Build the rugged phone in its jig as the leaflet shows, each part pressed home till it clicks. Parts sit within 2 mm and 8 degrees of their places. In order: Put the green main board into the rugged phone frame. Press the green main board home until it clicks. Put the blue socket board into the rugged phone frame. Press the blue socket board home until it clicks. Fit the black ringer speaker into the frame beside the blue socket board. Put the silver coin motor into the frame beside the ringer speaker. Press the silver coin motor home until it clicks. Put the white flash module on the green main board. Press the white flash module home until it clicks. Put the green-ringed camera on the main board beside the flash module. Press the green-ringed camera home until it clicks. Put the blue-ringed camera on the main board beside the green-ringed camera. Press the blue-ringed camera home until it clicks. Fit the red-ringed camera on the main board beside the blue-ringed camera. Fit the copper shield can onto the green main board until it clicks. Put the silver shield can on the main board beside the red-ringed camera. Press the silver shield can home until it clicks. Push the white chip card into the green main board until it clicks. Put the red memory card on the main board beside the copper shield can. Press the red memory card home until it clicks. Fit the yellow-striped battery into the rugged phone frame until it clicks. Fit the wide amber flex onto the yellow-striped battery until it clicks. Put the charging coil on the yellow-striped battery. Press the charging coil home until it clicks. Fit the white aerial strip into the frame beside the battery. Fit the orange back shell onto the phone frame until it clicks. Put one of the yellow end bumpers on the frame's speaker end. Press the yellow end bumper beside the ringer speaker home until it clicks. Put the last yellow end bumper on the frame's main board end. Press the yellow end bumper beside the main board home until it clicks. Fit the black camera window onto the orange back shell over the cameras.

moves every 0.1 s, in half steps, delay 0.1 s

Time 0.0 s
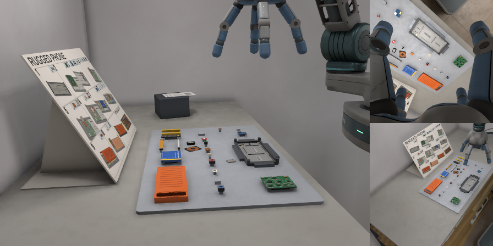C514 R544511443500600500492500400160t500407658i593500658m500593658r407500658e594455489

hold
Ri503500499r497500499
Ri511500495r489500495
Ri518500490r482500490
Ri523500486r477500486
Ri515500490r485500490
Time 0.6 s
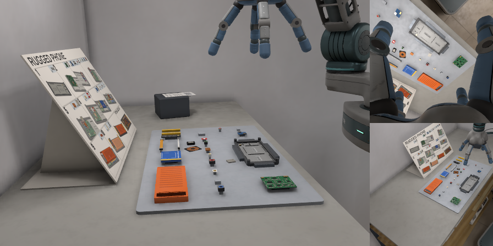C514 R544511443500600500492500400160t500407658i606500652m500593658r394500652e594455489

Ri514500490r486500490
Ri509500492r491500492
hold
Rt500501500m500499500
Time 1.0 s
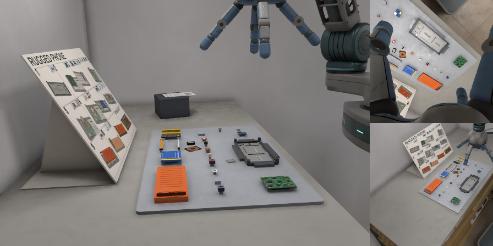C514 R544511443500600500492500400160t500407658i622500640m500593658r378500640e594455489

R500502494t500512500m500488500
R501506487
R501520472500498500500t500511499m500489499
R500534457500496500500t500511499m500490499
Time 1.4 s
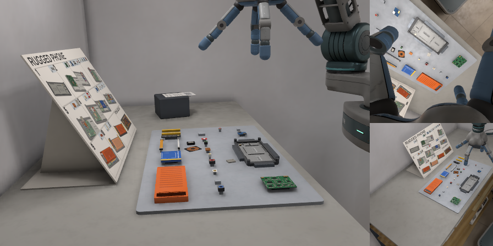C514 R544512441500600500492500400146t500418658i624500638m500583658r376500638e594455488

R500546446500496500500t500512500m500489500
R499552443500496500500t500512500m500488500
R499556443500496500500t500513500m500488500
R499556443499496501500t500512500m500488500
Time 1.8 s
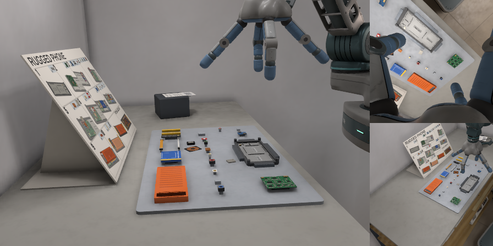C514 R544522430500600501495501400119t500432657i624500638m500570658r376500638e590464481

R499558443499496501500t500512500m500488500
R499560443499496501500t500512500m500488500
R499562443499496499500t500512500m500488500
R499564443499496499500t500512500m500488500
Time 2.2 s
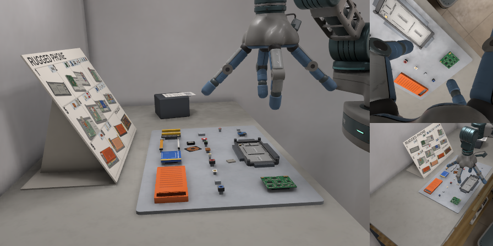C514 R544535417500600500498500400090t500448657i624500638m500556658r376500638e586477472

R499564443499496501500t500512500m500488500
R499566443499496501500t500512500m500488500
R499566443500496500500t500512500m500488500
R498568445500496500500t500511500m500487500
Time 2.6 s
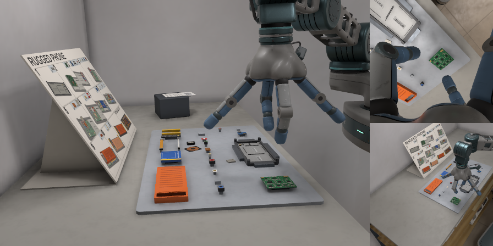C514 R544549405500600500501500400061t500463657i624500638m500542658r376500638e581490463

R500560455499496501500t500505500m500488500
R501544469t500503500m500494500
R500526484
Rt500505499i499500501m500495498r501500501
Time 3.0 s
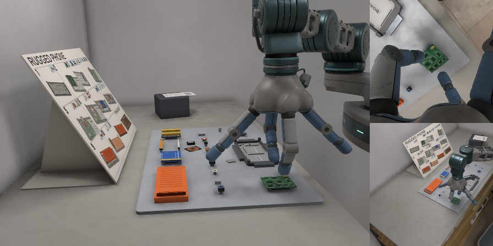C514 R544560397500600500503500400041t500470658i624500638m500531658r376500638e578503456

Rt500501500i500500499m500498500r500500499
Rt500503499i499500501m500494498r501500501
Rt500498501i501500499m500500501r499500499
R499508499
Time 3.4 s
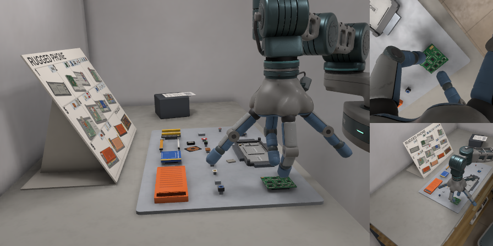C514 R544561396500600500503500400036t500473657i624500638m500528657r376500638e578505455

R500522497m500502501
R500526497
R500520500
R500512500
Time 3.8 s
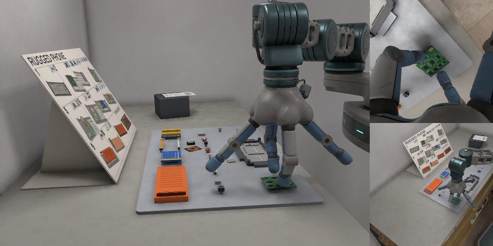C514 R544565396500600500503500400038t500471658i625500637m500528658r375500637e578508455

R500506500
R500504500
hold
hold
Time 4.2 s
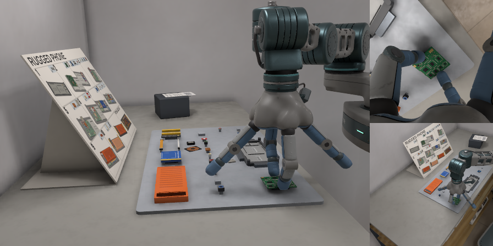C514 R544566396500600500503500400038t500471658i625500637m500528658r375500637e578510455

Rt500502500m500498500
Rt500503499i499500501m500496499r501500501
Rt500506498i496500504m500493498r504500504
Ri494500506m500493498r506500506
Ri493500506r507500506
Ri494500505m500495498r506500505
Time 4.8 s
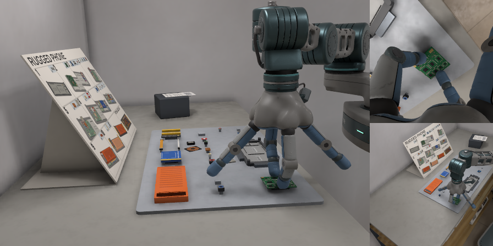C514 R544566396500600500503500400032t500475657i621500640m500525657r378500640e578510455

hold
Ri496500503r504500503
R500496500
R500492500i497500502r503500502
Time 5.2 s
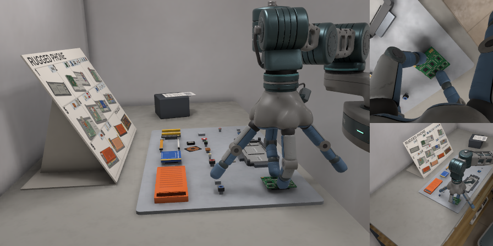C514 R544566396500600500503500400032t500475657i616500645m500525657r384500645e578510455

R500484500i497500502r503500502
R500478500i497500502r503500502
R499476513i496500502r504500502
R499478531
